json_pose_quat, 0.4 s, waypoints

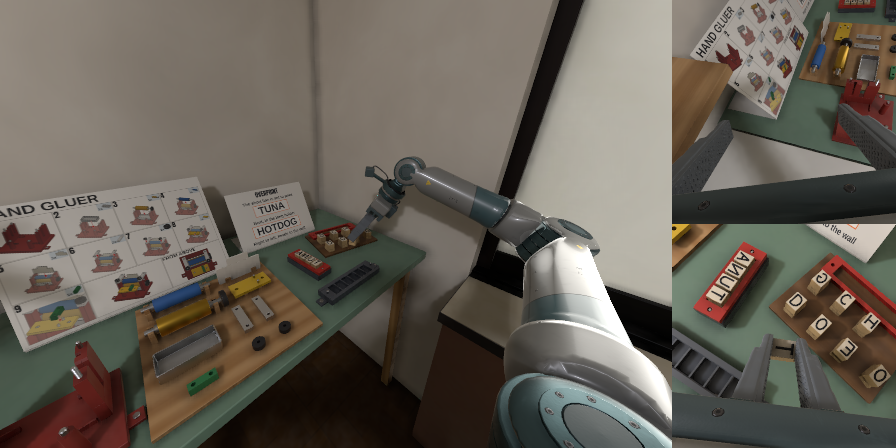R 604 -502 93, 48 29 -83, 52 -86 0, 27. L 610 371 325, 42 -61 -67, -86 -50 -7, 128. Base. Head -38 25. Camera 126 -57 437, 71 -55 -43, -61 -79 0
{"right": {"position": [0.604, -0.502, 0.093], "rotation": [0.077, -0.921, -0.258, -0.280], "gripper": 0.027}, "left": {"position": [0.610, 0.371, 0.325], "rotation": [0.172, 0.786, -0.467, 0.367], "gripper": 0.128}, "base": [0.000, 0.000, 0.000], "head": [-0.659, 0.438]}

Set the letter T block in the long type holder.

{"right": {"position": [0.556, -0.465, 0.093], "rotation": [0.153, -0.814, -0.503, -0.246], "gripper": 0.000}, "left": {"position": [0.610, 0.371, 0.324]}, "base": [0.001, 0.000, 0.000], "head": [-0.649, 0.441]}
